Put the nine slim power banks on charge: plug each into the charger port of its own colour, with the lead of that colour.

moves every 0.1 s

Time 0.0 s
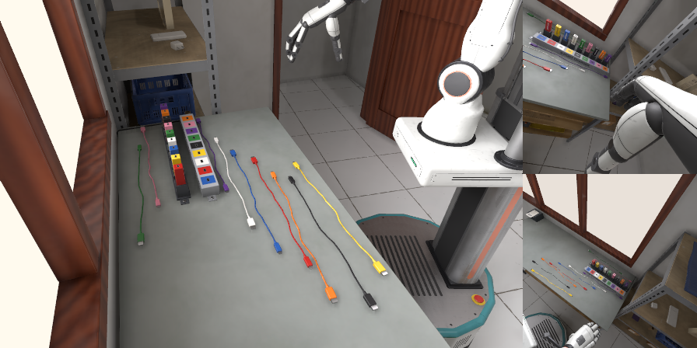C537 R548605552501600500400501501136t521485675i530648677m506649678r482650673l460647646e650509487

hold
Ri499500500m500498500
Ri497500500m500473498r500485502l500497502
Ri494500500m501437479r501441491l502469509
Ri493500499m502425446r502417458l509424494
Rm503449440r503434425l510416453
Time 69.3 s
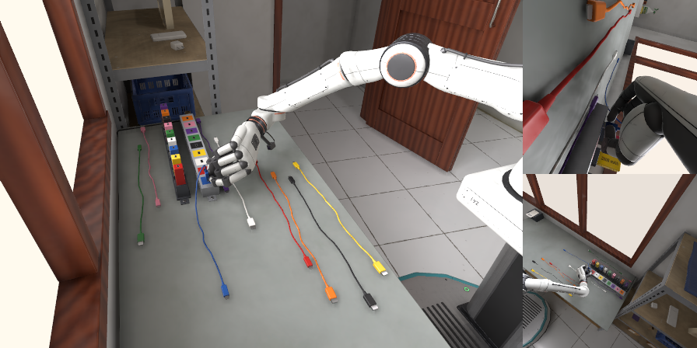C537 R464653445412540474527496404001t521550655i525580659m509564589r486561579l469560572e583569445

hold
R502504500t505515493i503486492
R502502500t500499500i500499500
Ri500501500
R501499499t500498500i500502500
R501497499t500497500i500503500
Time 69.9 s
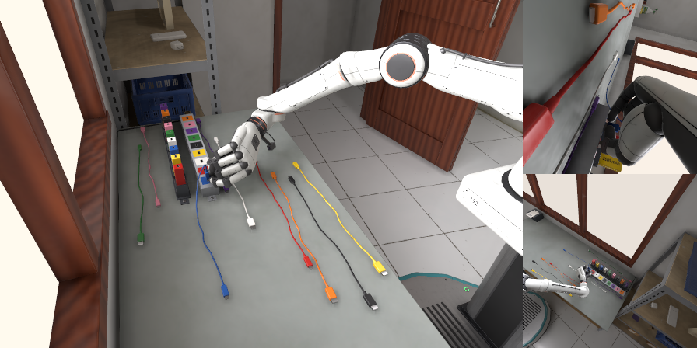C537 R464654445412541474526496404002t521549655i526581659m509564589r486561579l469560572e583569445

R501496499t500496500i500504500
R501493499t500498500i499505500m500499503r500499502l500499502
R502489499500501500500t502501500i500503499m500499508l500500504
R500487499500508500500i500500498m500497510r500497508l500498505
R498488499501514500500t502502499m500499510r500498506l501497508
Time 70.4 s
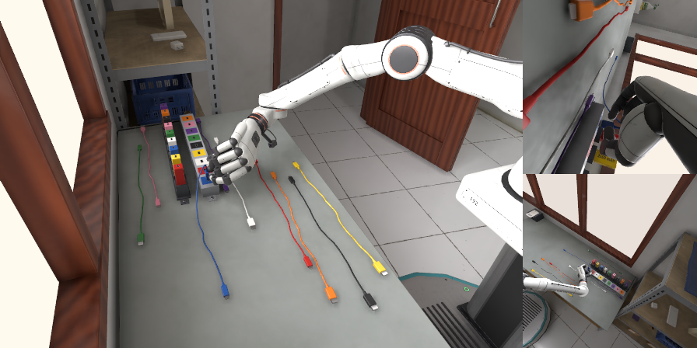C537 R464650446411541479522496402005t523547655i525586657m509562596r486559583l468559576e584563444

R496493497501514500500m500500508
R495497496500511500500t501503500i500497500m500501506r500499507l501498506
R496500498500507500500t501504500i500495500
R500500499t501504500i501495500l501500502
Rt501503498i501496497l501500500
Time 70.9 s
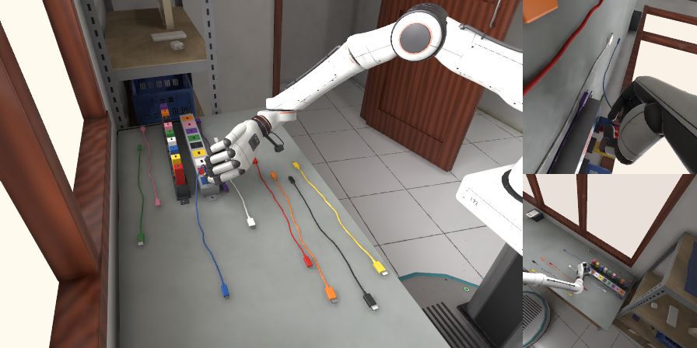C537 R461649445409541494504496400001t524550655i525583658m509562605r486557593l469555585e584553441

R501501499t502513493i502487492m500500496r500501497l501501497
R501502499t503522488i504479487r500500496l501501496
R502503499t504523487i505478486m500500495r500500496l501501496
R502504500t504523488i505477486m500500495r500500496l501501496
R502505500r500500496
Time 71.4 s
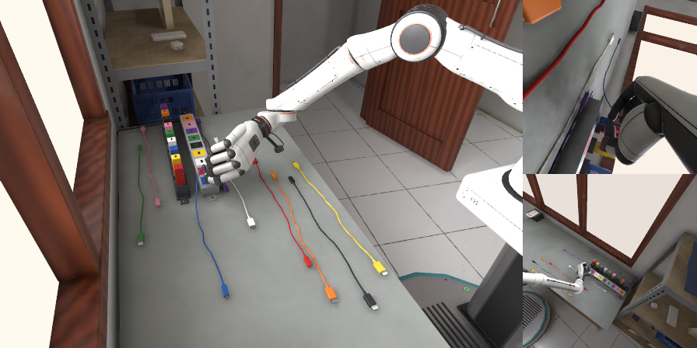C537 R461649446409540494504496400000t523552653i526582656m509562599r486557588l470557580e584554441

R502506500m500500496r500501496l500501497
R502507500m500500496r500501496l500501497
R502507500
Rm500500496r499501496l500501497
hold
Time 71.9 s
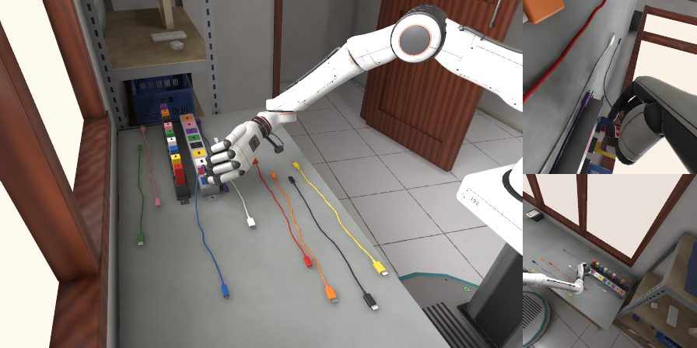C537 R461649446409540495504496400000t522553653i526582656m509562593r486558582l469558575e584554441

Rm500501497r499502498l500501497
hold
R502507500t506522489m500502498r500502499
R502508501
R503509501
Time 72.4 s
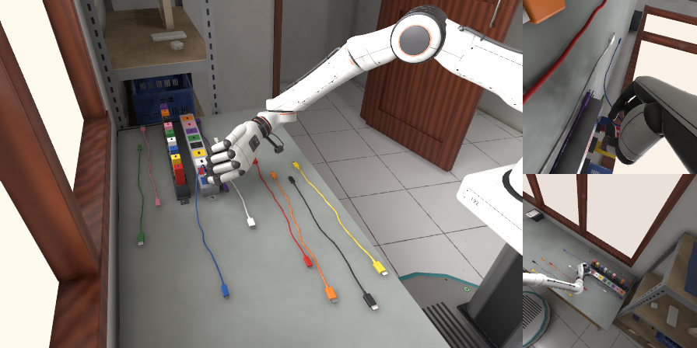C537 R461649446409540495504496400000t522553653i526583656m509564589r486560580l469559572e584554441

R503510501
hold
hold
R503510501
R503511501
R503512501
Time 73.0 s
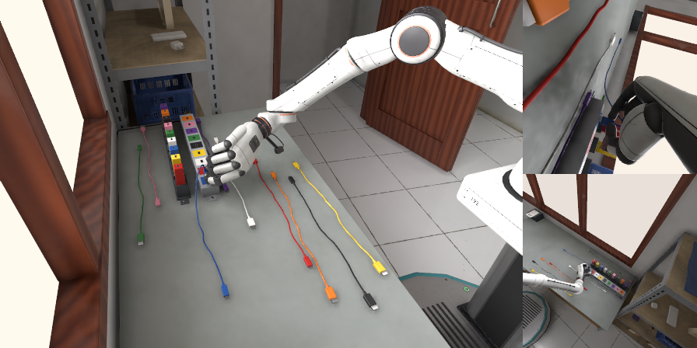C537 R461650446409540495504496400000t521554653i525583656m509564589r486560580l469559572e584555441

R503512501
hold
hold
hold
R504510501
hold
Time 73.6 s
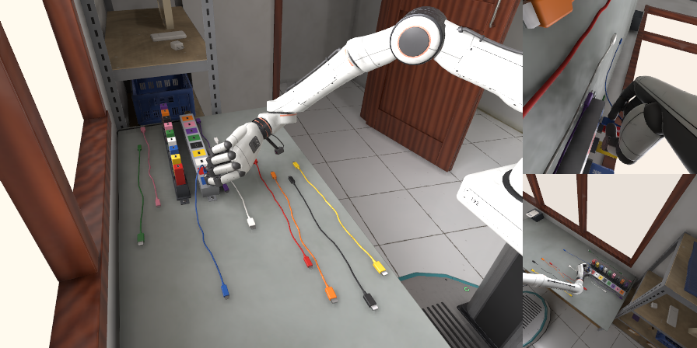C537 R461650446409540495504496400000t521554653i525583657m509564589r486560580l469559572e584555441

R505510502
R506510502
hold
hold
R504507501t505516491i504481489
R504505500t501506498i501493497
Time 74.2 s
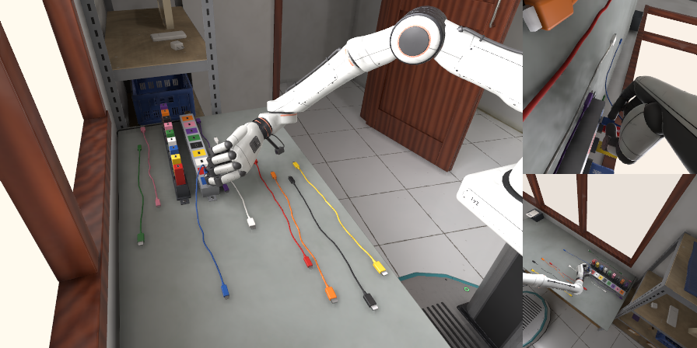C537 R461650446409540495504496400000t521554653i525583657m509564589r486560580l469559572e584555441

R504503500t500499500i500501500
R503502500i500501500
R501499500t501498500i500501500
R500496500500498500500t500497500i500502499
R500492499500493500500t500495500i500504499
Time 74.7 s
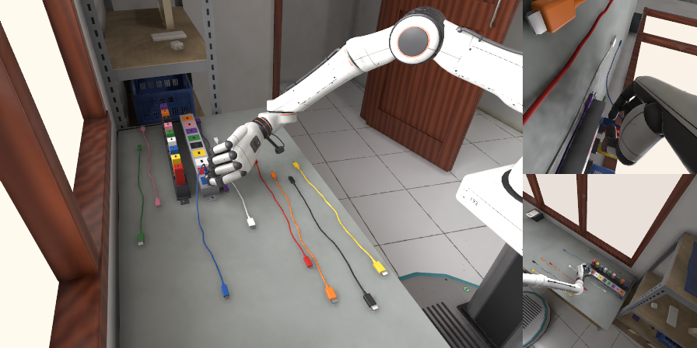C537 R462651446409541492507496400003t521551653i525586657m509564589r486560580l469559572e584555442

R499489499500489500500
R499488499500486500500t502497501i500501500m500498507r500497504l500499502
R498488499500486501500t502498501i500499500m500499508r500497509l501497508
R499493499500488501500t502498501m500500508r500497509l501498505
R500497498500492500500m499500508r500500503l502497505
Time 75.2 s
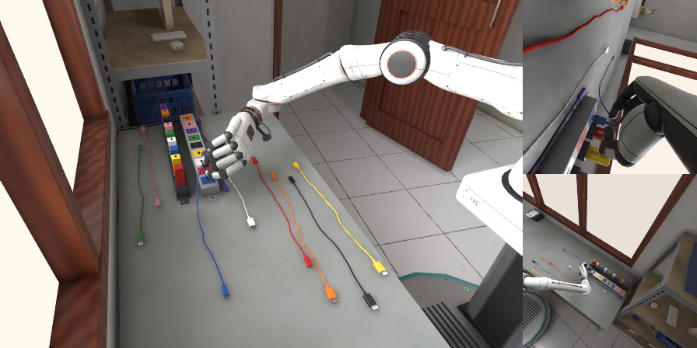C537 R461646445413541473528496404007t523547654i525588657m509563597r486557588l469557578e583568444

R501499499500496500500t501499500m499499507r500500503l501498504
Rm500499505r500500503
Rm500500503l500500503
Rr500500503
R501499499t501502501i500497500l500501502
R499500499t500505501i500495500m500500501
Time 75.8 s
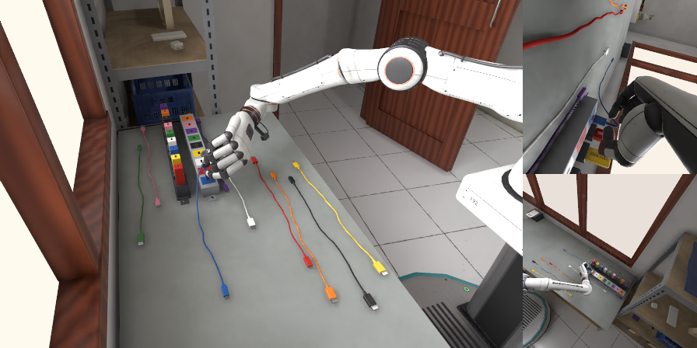C537 R461646445414541470531496405007t524546654i525588657m509562605r486557593l470555584e582571445

R498500498i500495500
R499500498t500504500i501494500
Rt501503500i501494500
Rt501498499i501494499
Ri500494499
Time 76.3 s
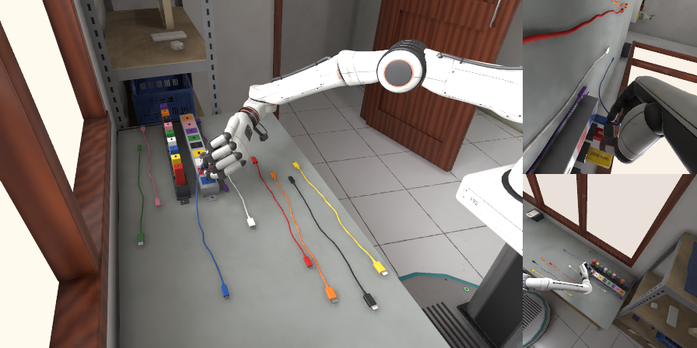C537 R460646444414541470531496405000t524551655i526579657m509562605r486557594l470555584e582572444

Rt501507496i501494496m500500498r500500498l501500499
Rt501514494i502491494m500499495r500500496l501501496
Rt501513495i502490494r500500496
Rt502512495i502489494m500500495r500500496l501501496
Rt502514494i503486493m500500495r500500496l501501497
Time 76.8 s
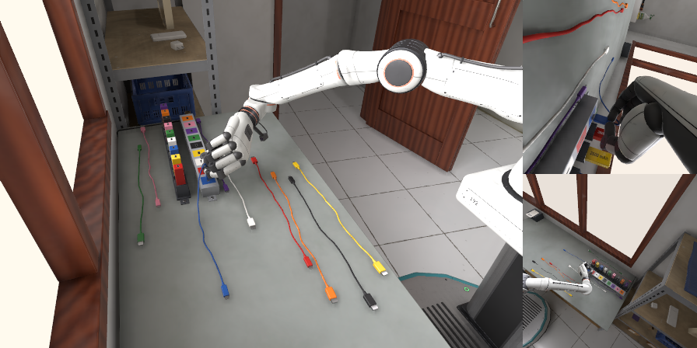C537 R460646444414541470531496405000t524555652i527576655m509561601r486557589l470556581e582572444

R502500500t502516492i503484491m500500496r500501496l500501497
R504502500t502518491i501481489m500500496r500501496l500501497
R504505501t503519490i499480487m500500496r500501496l500501497
R502505500t505520489i503478486m500500496r499501496l500501497
R501506500m500501497r499501497l500501497
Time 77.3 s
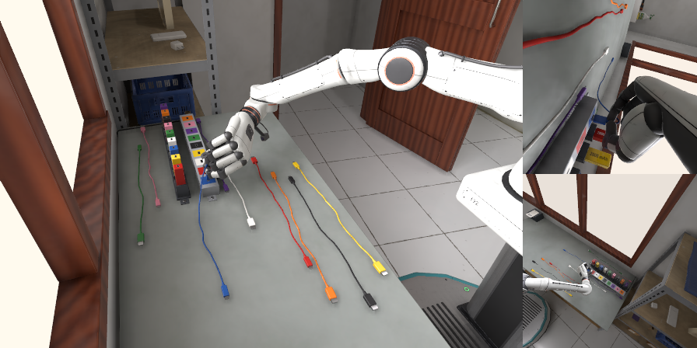C537 R461646445414541470531496405000t522558652i527576655m509561593r486558582l470558575e582572445

R501507500m500501497r499502498
R502509500t506520489m500502498r500502498
R502511499
R501511499
hold
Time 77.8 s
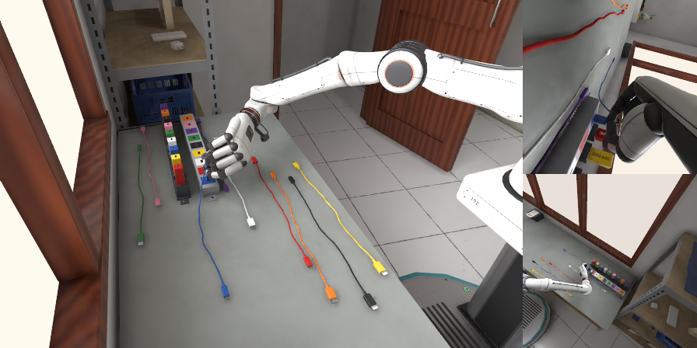C537 R461647445414541470531496405000t522558652i526576655m509563589r486560580l469559573e582573445

hold
Rm500501499r499501499
R502505499t505517491i504481488m500500501r499501501l500500501
R502503499t504506497i502493495m500501505r500500505l501497503
R502501499t503494502i499505500m500500509r501495508l501498506
R502500499t502490503i498509501m500499508r500498506l501498509
